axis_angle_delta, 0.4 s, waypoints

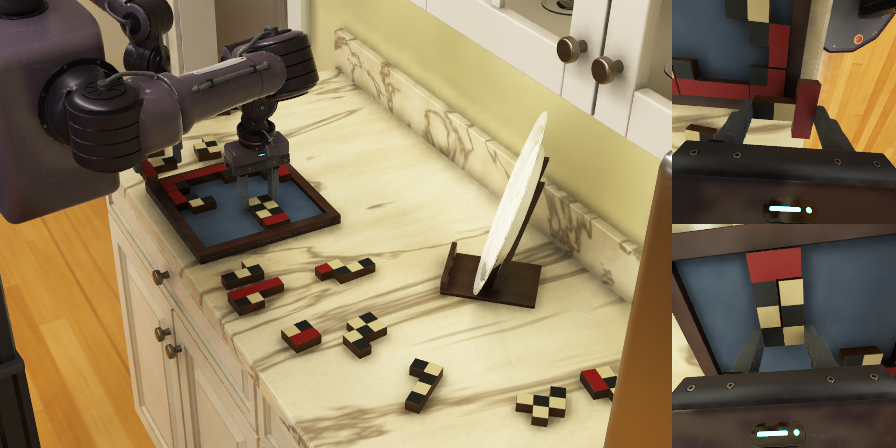R 466 75 34, 0 1 -100, -99 13 0, 46. L 341 236 79, -1 0 -100, -99 11 1, 70. Base. Camera -377 -1386 1096, 48 68 -55, 82 -57 0

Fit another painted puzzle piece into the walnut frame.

right position: 0.1 -0.1 0.0; rotation: -0.11 0.08 0.99 0.5; gripper: 6.1
left position: 0.0 0.0 0.0; gripper: 6.0
base: 0.0 0.0 0.0
